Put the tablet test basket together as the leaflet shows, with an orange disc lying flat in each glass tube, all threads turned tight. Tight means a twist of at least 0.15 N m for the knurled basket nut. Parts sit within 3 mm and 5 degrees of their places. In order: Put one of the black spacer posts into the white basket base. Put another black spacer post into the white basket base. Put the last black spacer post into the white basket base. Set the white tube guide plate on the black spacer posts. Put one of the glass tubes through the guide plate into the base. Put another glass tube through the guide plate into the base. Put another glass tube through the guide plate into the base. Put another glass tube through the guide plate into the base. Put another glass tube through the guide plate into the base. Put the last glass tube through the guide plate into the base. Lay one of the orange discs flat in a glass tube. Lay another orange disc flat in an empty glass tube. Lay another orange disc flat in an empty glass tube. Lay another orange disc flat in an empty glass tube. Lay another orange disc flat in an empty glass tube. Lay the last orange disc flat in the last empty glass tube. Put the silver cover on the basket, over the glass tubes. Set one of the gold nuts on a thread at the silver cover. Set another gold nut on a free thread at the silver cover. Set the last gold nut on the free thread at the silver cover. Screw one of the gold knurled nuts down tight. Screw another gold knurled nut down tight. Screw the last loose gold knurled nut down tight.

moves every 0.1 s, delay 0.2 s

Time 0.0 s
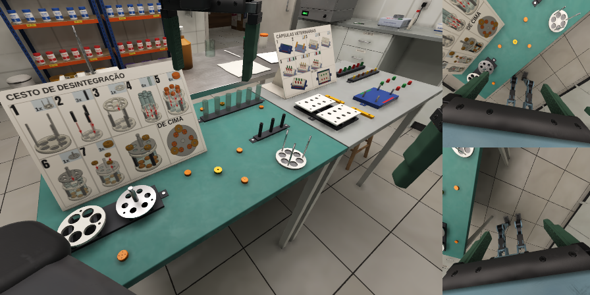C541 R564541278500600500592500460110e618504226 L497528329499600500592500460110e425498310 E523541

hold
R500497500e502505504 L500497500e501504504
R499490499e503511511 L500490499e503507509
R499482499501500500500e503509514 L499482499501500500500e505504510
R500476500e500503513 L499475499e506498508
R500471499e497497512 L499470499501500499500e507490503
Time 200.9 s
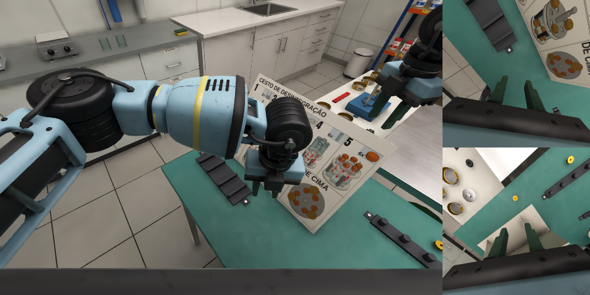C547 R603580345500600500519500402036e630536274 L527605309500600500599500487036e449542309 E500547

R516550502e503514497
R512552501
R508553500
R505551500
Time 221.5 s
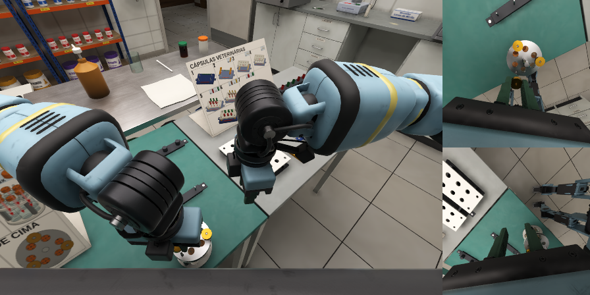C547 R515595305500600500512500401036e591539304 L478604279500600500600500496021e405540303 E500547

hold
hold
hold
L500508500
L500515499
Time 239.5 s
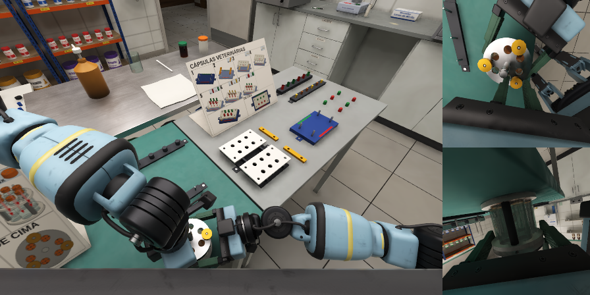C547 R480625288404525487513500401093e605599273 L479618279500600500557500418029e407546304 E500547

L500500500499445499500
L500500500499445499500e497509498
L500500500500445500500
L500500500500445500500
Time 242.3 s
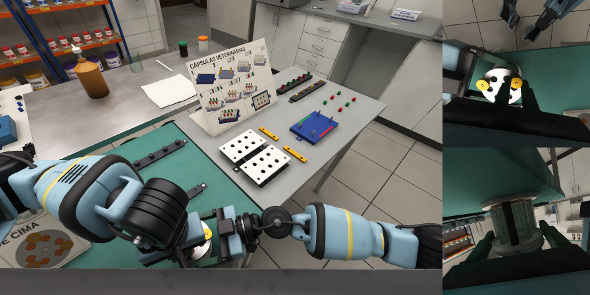C547 R480625289404526487513500401093e605599273 L479618279500600500406500465021e404573297 E500547

L501500500500539500500e500488505
L501500500501549500500
L501500500501554500500
L501500500500555500500
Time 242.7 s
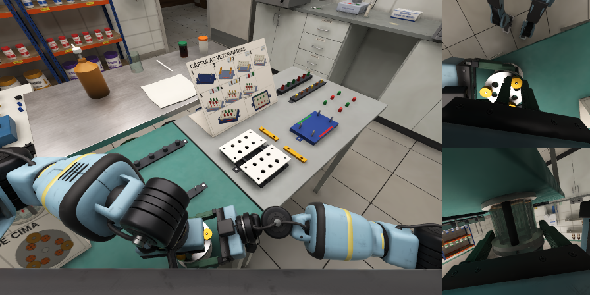C547 R480625288404526487513500401093e605599273 L479618279500600500400500500021e404570298 E500547

L501500500500555500500e501485504
L501500500501555500500
L500499500501554500500
L500499500501554500500
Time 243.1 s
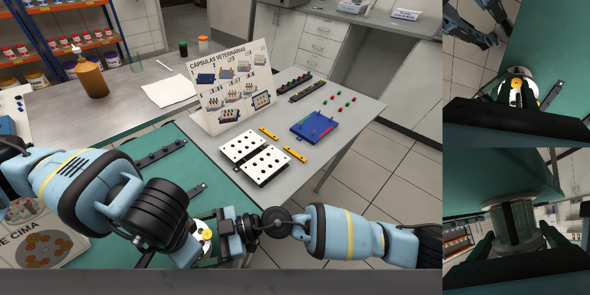C547 R480625288404526487513500401093e605599273 L479618279500600500433500574021e404564300 E500547

L500499500501555501500
L500499500501556501500e503486504
L500499500501556500500
L500499500501554500500
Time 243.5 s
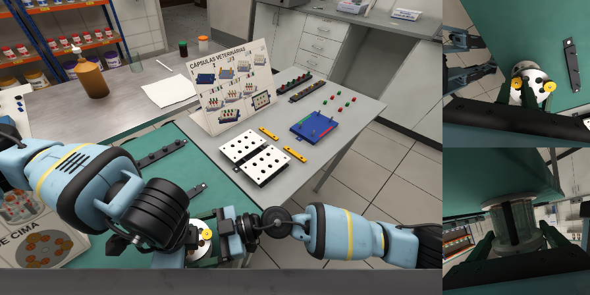C547 R480625288404526487513500401093e605599273 L479618279500600500509500600021e404560301 E500547

L501499500501554500500e503487503
L501499500501555500500
L501499500501556500500
L501499500501555500500
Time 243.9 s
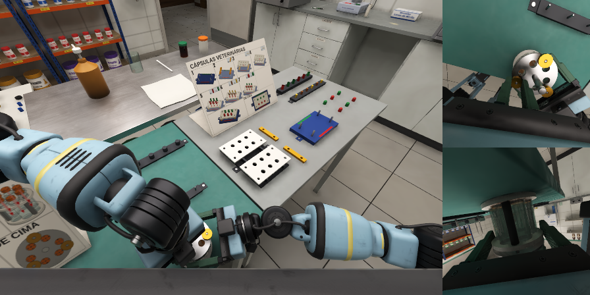C547 R480625289404526487513500401093e605599273 L479618279500600500580500560021e405554303 E500547

L501499500501555500500e503487503
L501499501501555500500
L501499500501555500500
L501499500501554500500
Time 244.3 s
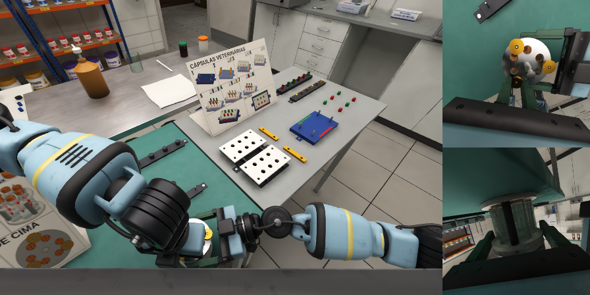C547 R480625289404525487513500401093e605599273 L479618279500600500598500481021e406549304 E500547

L501499500501556500500
L501499500500556500500e504487501
L502499500500554500500
L502499500501551500500
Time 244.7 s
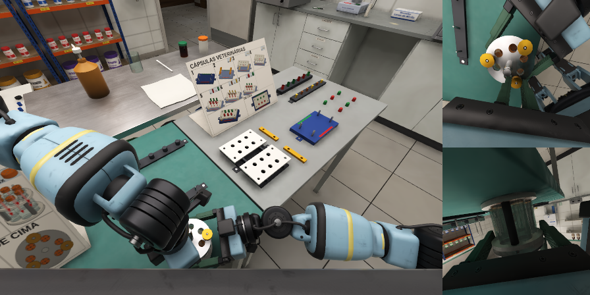C547 R480625288404525487514500401093e605599273 L479618279500600500551500414021e407545304 E500547

L501499500501532499500
L501499500501511499500
hold
hold
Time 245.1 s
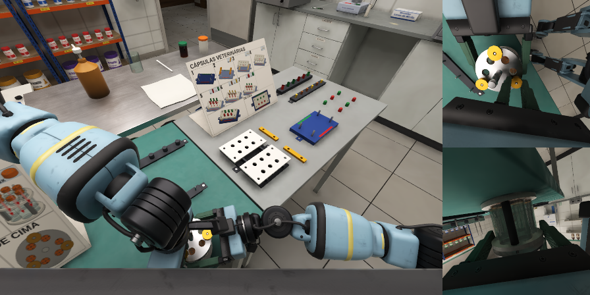C547 R480625288404525487514500401093e605599272 L479618279500600500485500401021e408541304 E500547

L501499500500488500510
L501499500500473500508
L501499500500459499500e499505500
L500500500500450499500
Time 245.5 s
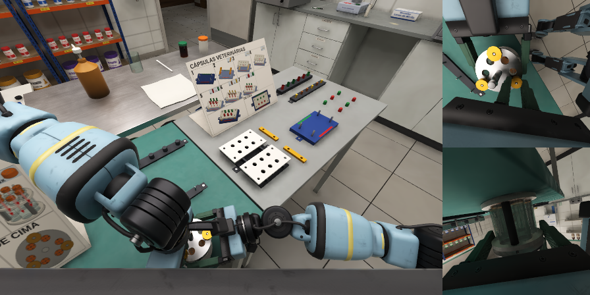C547 R480625288404525487514500401093e605599273 L479618279500600500490500400023e408542305 E500547

L500500500500446500500
L500500500500446500500
L500500500499445500500e497509498
L499500500499444500500
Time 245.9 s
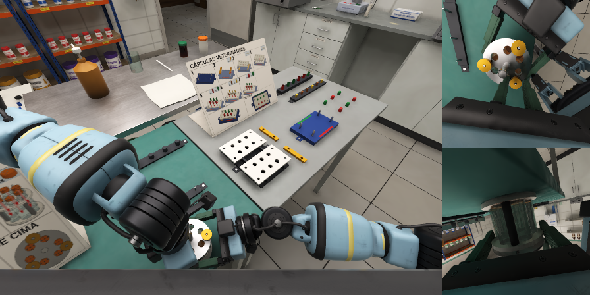C547 R480625288404526487513500401093e605599273 L479617279500600500557500418029e408545304 E500547

L500500501500445500500
L500501500500446500500
L500500500500445499500e497510498
L499500500500445499500
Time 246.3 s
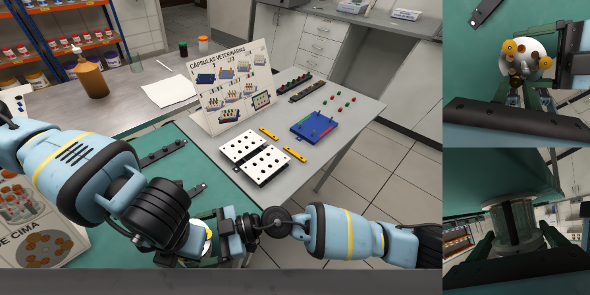C547 R480625289404526487513500401093e605599273 L479618279500600500599500488029e406550304 E500547

L500500500500445500500
L500501500499445500500
L500500500499445499500e498509498
L499500500500445499500
